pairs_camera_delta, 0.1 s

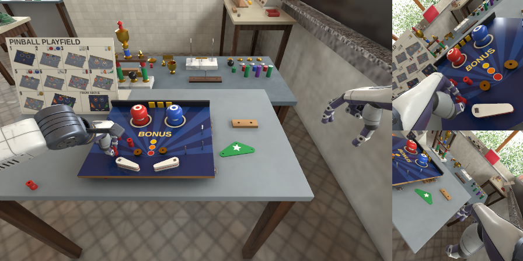R 352 -4 466, 0 72 70, -32 -66 68, 67, tips 15 5 125, 24 88 126, 6 88 125, -10 40 66, -21 39 60. L -257 57 600, -1 71 71, -1 71 -71, 4, tips 16 -33 124, 16 -58 125, 7 -45 63, -10 -43 56, -22 -42 51. Base. Head -13 44. Camera 1328, 0 -72 -70

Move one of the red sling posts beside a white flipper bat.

R: position x=+0 y=+0 z=+0 rotation rx=-0.1 ry=-0.1 rz=-0.1 grip=+1 thumb thumb_x=+0 thumb_y=+0 thumb_z=+0 ring ring_x=+0 ring_y=+0 ring_z=+0 little little_x=+0 little_y=+0 little_z=-1 | L: position x=+0 y=+0 z=+0 grip=-4 thumb thumb_x=+0 thumb_y=-3 thumb_z=-1 index index_x=+1 index_y=+4 index_z=-1 middle middle_x=+0 middle_y=+0 middle_z=+0 ring ring_x=+0 ring_y=+0 ring_z=+0 little little_x=+1 little_y=+1 little_z=+1 | base forward=+0 left=+0 turn_left=+0.0
